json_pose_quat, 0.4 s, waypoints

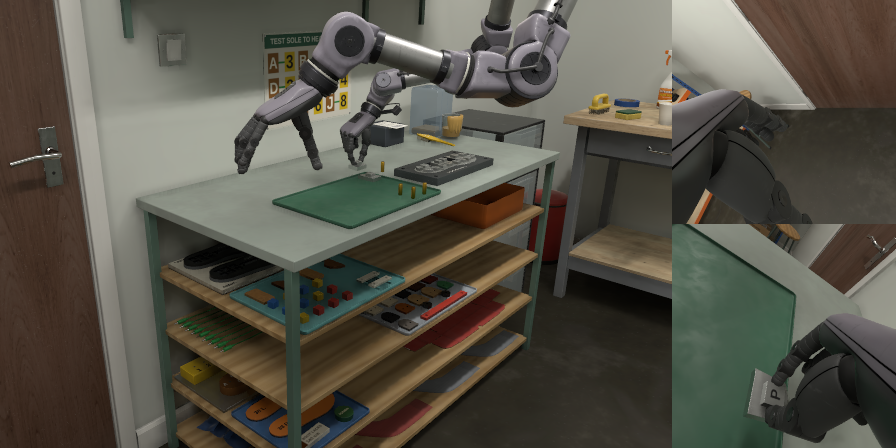R 401 -385 930, 0 -1 -100, 85 53 0, 9, tips 14 30 125, 22 63 125, 5 45 63, -12 43 56, -28 40 51. L 593 425 1133, 0 0 -100, -100 0 0, 96, tips 15 12 123, 26 -105 124, 5 -106 125, -16 -106 122, -40 -102 103. Base. Camera 551 1392 1389, -5 -94 -35, -100 5 1
{"right": {"position": [0.401, -0.385, 0.930], "rotation": [0.003, 0.484, 0.875, -0.002], "gripper": 0.009, "thumb": [0.014, 0.030, 0.125], "index": [0.022, 0.063, 0.125], "middle": [0.005, 0.045, 0.063], "ring": [-0.012, 0.043, 0.056], "little": [-0.028, 0.040, 0.051]}, "left": {"position": [0.593, 0.425, 1.133], "rotation": [0.000, -0.707, 0.707, 0.000], "gripper": 0.096, "thumb": [0.015, 0.012, 0.123], "index": [0.026, -0.105, 0.124], "middle": [0.005, -0.106, 0.125], "ring": [-0.016, -0.106, 0.122], "little": [-0.040, -0.102, 0.103]}, "base": [0.000, 0.000, 0.000]}

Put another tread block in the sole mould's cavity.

{"right": {"position": [0.378, -0.398, 0.934], "rotation": [0.005, 0.600, 0.800, 0.001], "gripper": 0.000, "thumb": [0.016, 0.041, 0.122], "index": [0.021, 0.054, 0.123], "little": [-0.027, 0.040, 0.051]}}
